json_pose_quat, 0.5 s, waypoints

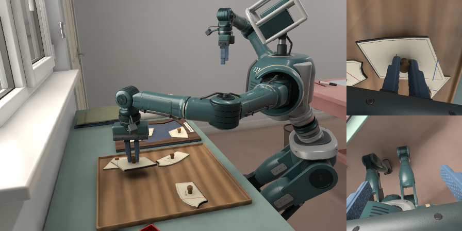R 281 -178 294, 0 0 -100, 0 -100 0, 110. L 492 482 64, 1 0 -100, 95 30 1, 14. Base. Camera 90 1295 495, 29 -91 -31, -96 -29 -5
{"right": {"position": [0.281, -0.178, 0.294], "rotation": [0.000, 1.000, 0.000, 0.000], "gripper": 0.110}, "left": {"position": [0.492, 0.482, 0.064], "rotation": [0.005, 0.593, 0.805, 0.001], "gripper": 0.014}, "base": [0.000, 0.000, 0.000]}

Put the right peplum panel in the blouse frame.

{"left": {"position": [0.494, 0.320, 0.076], "rotation": [0.004, 0.338, 0.941, 0.003], "gripper": 0.000}}
